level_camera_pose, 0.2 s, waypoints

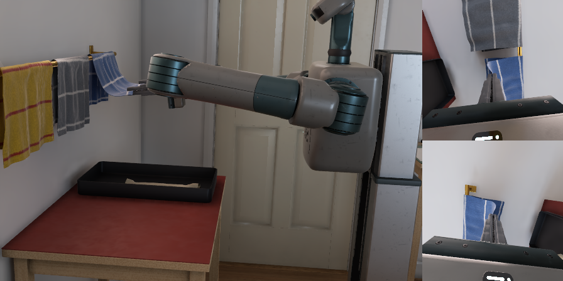R -234 195 1670, -99 14 10, 13 99 -2, 2. L -248 201 1516, -98 14 11, -13 -99 2, 2. Base. Camera 539, 1 23 97, 100 -3 0
R442549667401514510513599498002 L438550629402514511487401502002 B500500500

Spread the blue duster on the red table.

R449542666406533510533594496000 L445543628406533511467406504000
